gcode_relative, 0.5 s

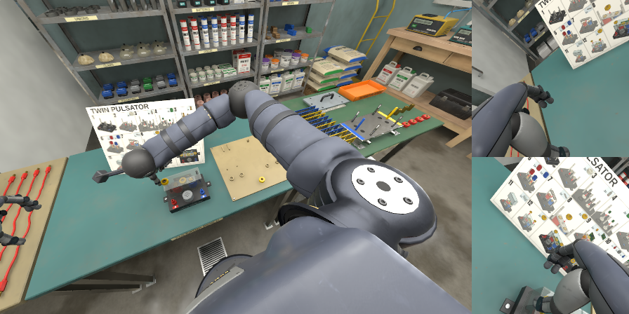R 543 -20 111, 1 0 -100, 96 -27 0, 45, tips 17 12 125, 24 72 125, 6 72 125, -10 40 66, -22 39 60. L 543 298 195, 2 1 -100, -96 28 -2, 75, tips 15 -2 124, 24 -91 126, 7 -92 126, -10 -41 66, -22 -39 59. Base. Head -39 51. Camera 109 -46 616, 49 -40 -78, -63 -78 0

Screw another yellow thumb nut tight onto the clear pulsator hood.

T1 G91 G1 X-23.4 Y-23.7 Z-0.8 A0.0 B0.0 C0.0 S33.4
T1 M100 (thumb) -0.4 5.2 -0.1
T2 G91 G1 X0.2 Y-1.1 Z0.6 A0.0 B0.0 C0.0 S74.9
M100 (base) 0.3 0.0 0.0
